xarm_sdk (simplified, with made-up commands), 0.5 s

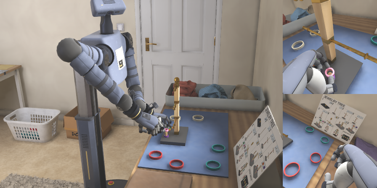R 370 -376 220, -3 30 -95, 100 10 0, 22, tips 17 21 106, 16 73 108, 6 44 74, -10 40 66, -21 39 59. L 384 -49 65, 41 -23 -88, -49 -87 0, 11, tips 18 -29 106, 18 -64 108, 6 -44 67, -10 -41 60, -21 -40 54. Base. Camera 654 -1616 892, -24 91 -35, 97 24 -4
right.set_servo_cartesian([370.1, -375.9, 220.0, 179.9, -17.3, 95.7])
right.set_gripper_position(199)
right.move_thumb(16.7, 20.7, 106.5)
right.move_index(16.5, 72.8, 107.9)
right.move_middle(6.4, 43.5, 74.2)
right.move_ring(-9.7, 40.2, 65.7)
right.move_little(-21.2, 39.0, 59.4)
left.set_servo_cartesian([383.5, -49.1, 65.0, -179.9, -27.9, -29.6])
left.set_gripper_position(96)
left.move_thumb(17.6, -28.5, 106.3)
left.move_index(17.5, -64.4, 108.0)
left.move_middle(6.2, -44.3, 67.5)
left.move_ring(-10.0, -41.3, 60.0)
left.move_little(-21.1, -40.1, 54.4)
base.move(0.0, 0.0, 0.0)

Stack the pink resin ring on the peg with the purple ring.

right.set_servo_cartesian([370.0, -375.3, 220.4, 179.9, -17.2, 95.7])
right.set_gripper_position(197)
right.move_thumb(16.6, 21.3, 106.4)
right.move_index(16.3, 72.3, 107.5)
right.move_middle(6.4, 43.6, 73.7)
right.move_ring(-9.8, 40.2, 65.7)
right.move_little(-21.0, 38.9, 59.4)
left.set_servo_cartesian([383.0, -49.1, 61.4, -179.9, -27.9, -29.6])
left.set_gripper_position(73)
left.move_thumb(17.5, -29.6, 105.5)
left.move_index(17.8, -61.2, 106.7)
left.move_middle(6.2, -44.4, 66.7)
left.move_ring(-10.1, -41.2, 60.0)
left.move_little(-20.6, -40.2, 54.5)
base.move(0.0, 0.1, 0.0)
